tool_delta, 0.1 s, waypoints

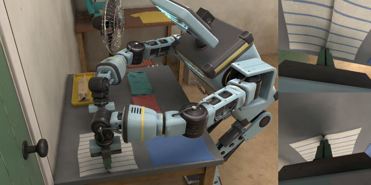R -170 772 926, 7 94 -33, 99 -1 17, 2. L -134 774 719, 1 100 -1, 99 -1 17, 2. Base. Camera 1554, -1 53 85, 100 2 0

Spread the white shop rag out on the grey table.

R493504471500500499501 L501505466500501499501 B500500499
